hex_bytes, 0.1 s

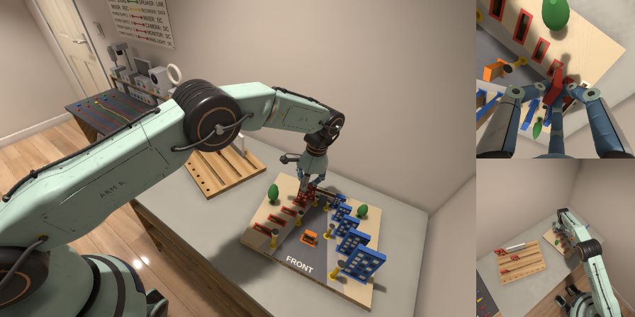R 214 567 480, -2 100 -5, 51 5 86, 9, tips 0 -17 147, 7 8 143, -7 7 143. Base. Camera 683, -2 67 74, 100 3 0

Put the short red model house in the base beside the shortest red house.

80E7F680E800800800FFF800800800800800800800800800800800800
